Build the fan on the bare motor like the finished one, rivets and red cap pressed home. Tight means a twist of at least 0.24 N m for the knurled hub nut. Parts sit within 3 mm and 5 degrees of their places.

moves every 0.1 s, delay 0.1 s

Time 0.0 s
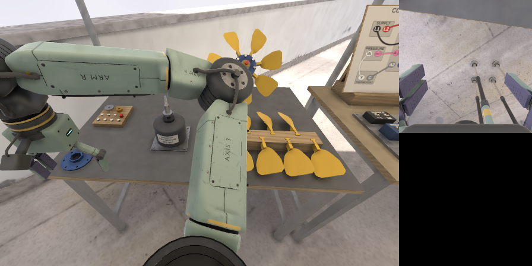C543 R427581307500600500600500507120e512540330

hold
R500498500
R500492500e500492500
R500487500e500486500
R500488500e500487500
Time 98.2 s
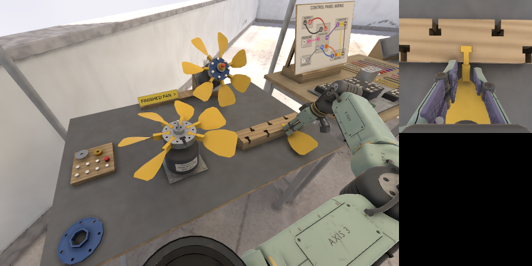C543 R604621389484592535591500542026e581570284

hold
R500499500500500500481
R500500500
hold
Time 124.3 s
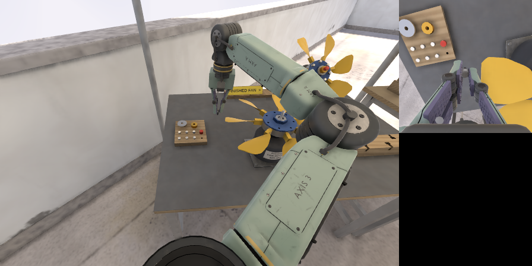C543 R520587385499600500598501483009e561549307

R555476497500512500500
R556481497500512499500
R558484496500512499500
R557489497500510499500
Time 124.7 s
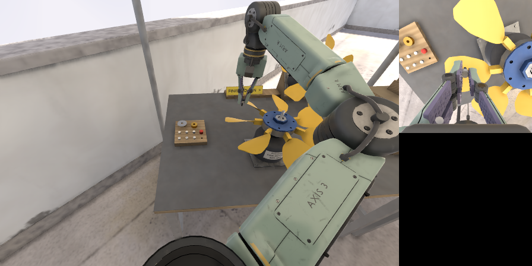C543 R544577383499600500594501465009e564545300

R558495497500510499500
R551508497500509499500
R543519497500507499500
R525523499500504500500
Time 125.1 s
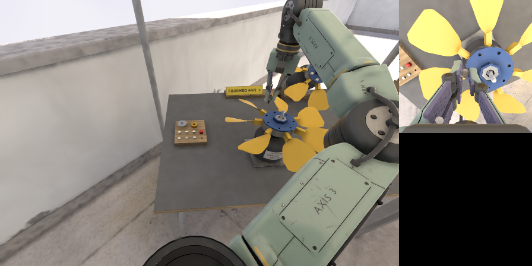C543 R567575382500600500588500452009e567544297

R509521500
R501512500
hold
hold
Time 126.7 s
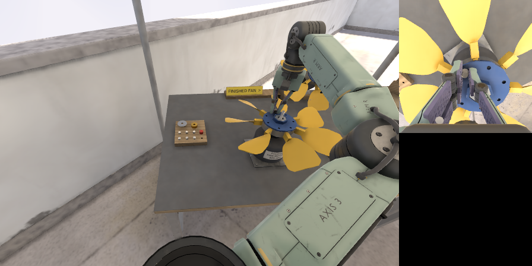C543 R574587382500600501586500449009e571551295

hold
hold
hold
R500505500
R500502500
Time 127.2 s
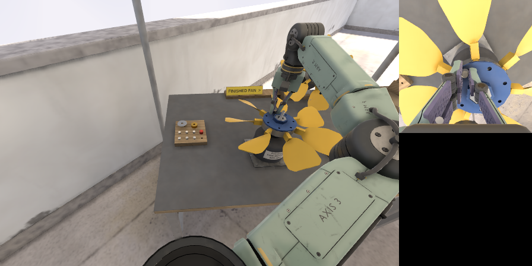C543 R574588382500600500586500449009e571551295

R500500500
R500498500
hold
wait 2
R500499501500500500510
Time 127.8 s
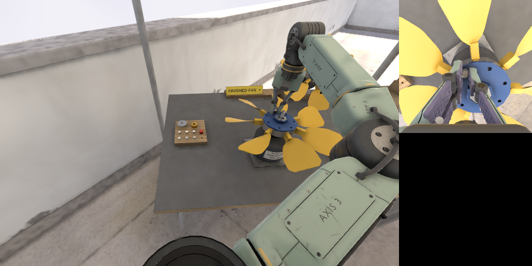C543 R573588381500600500586500449009e571551294

hold
R500500500
hold
hold
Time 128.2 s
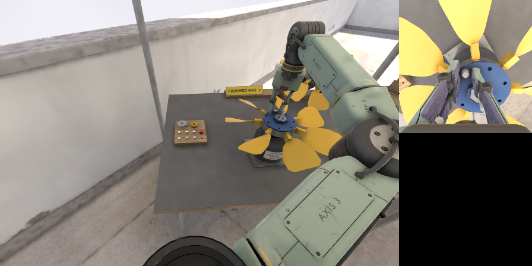C543 R573588382500600500586500449020e571551295

hold
R498486500
R492472500500499500500
R473470501500496500503
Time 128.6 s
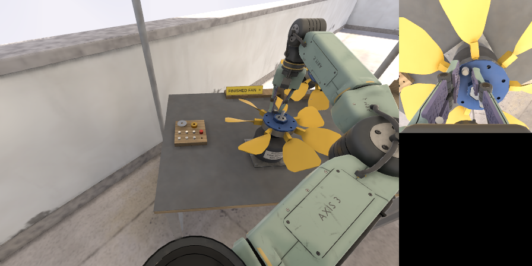C543 R573584381500600500586500449020e570550295

R453479502500493500500
R441493504500490500500
R438505503500489500500e492497509
R438514503500488500500
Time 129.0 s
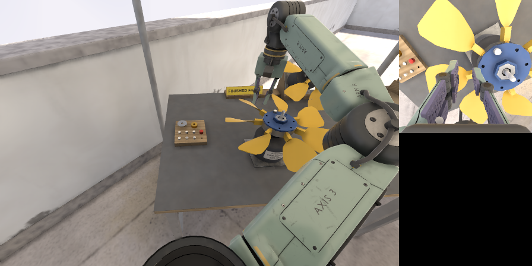C543 R553578382500600500591500459023e567545297

R438518502500487501500
R438521503500487501500
R442523503500487501500
R443527502499486500500
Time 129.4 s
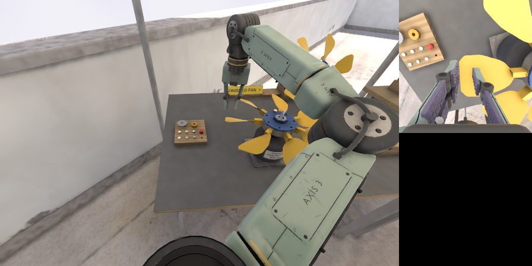C543 R526585384500600500597500477023e563547303

R444531502500486500500
R448538503500487501500
R454543502500488501500
R463550502500489501500
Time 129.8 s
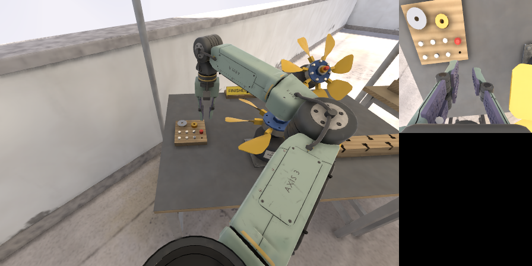C543 R504599385500600500600500496023e557552312

R472554501500491501500
R485546500500494501500
R494533500500496500500
R499518500
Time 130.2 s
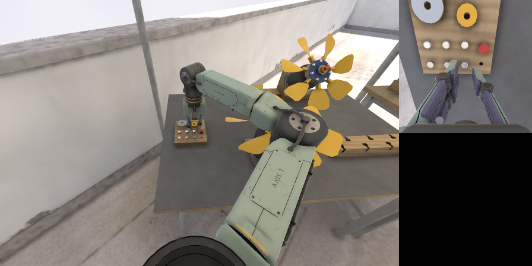C543 R494620385500600499600500508023e554563318

hold
hold
hold
R500509501
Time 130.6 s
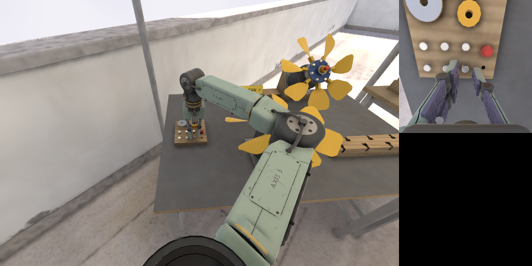C543 R493623385500600500600500509023e554565319

R500517501501500500477
R501514500
hold
hold
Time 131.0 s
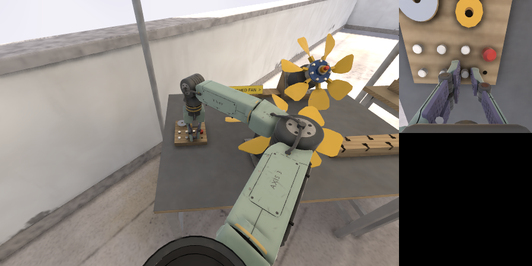C543 R494628385500600500600500509013e554567318

hold
hold
hold
hold
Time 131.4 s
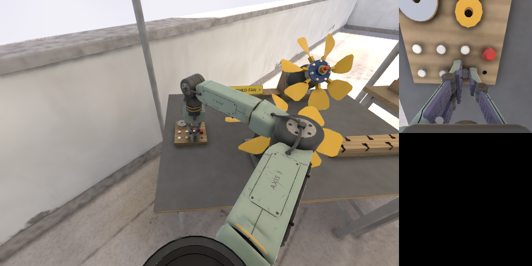C543 R494627385500600500600500509010e555567318

hold
hold
R500488500
R500474500
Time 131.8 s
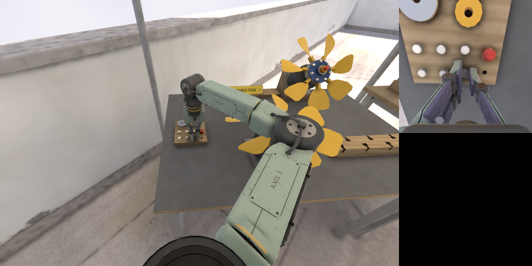C543 R494627385500600500600500509009e555567318

R504458499500502501500
R509447497500503500500
R517444494499504500500
R525445491499505500500
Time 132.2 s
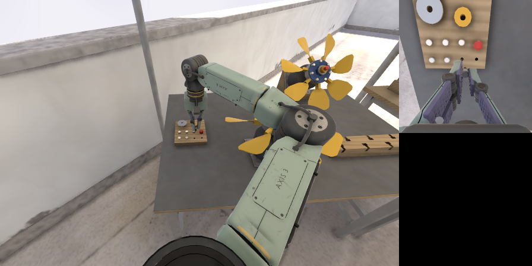C543 R496608384500600501600500506009e555559316

R535450488500507500500
R542456485500507500500
R547463483499507500500
R551469482499507500500
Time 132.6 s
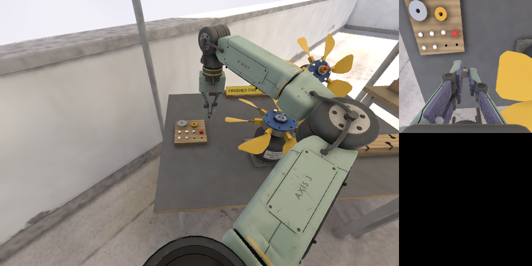C543 R512588379500600501600501496009e560549307

R554475481499507500500
R556479481499508499500
R556483480500508499500
R559485479500507499500e517494466
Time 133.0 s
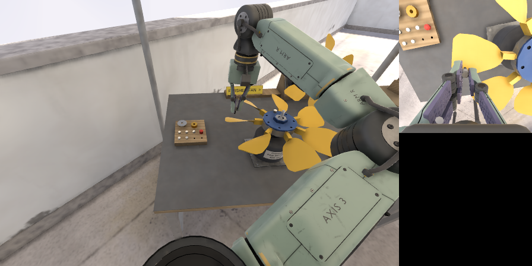C543 R535577370500600500599500485009e569546294

R559489479499506500500e515497467
R557494480499506500500e513500471
R553507482500506499500
R544518484500505499500
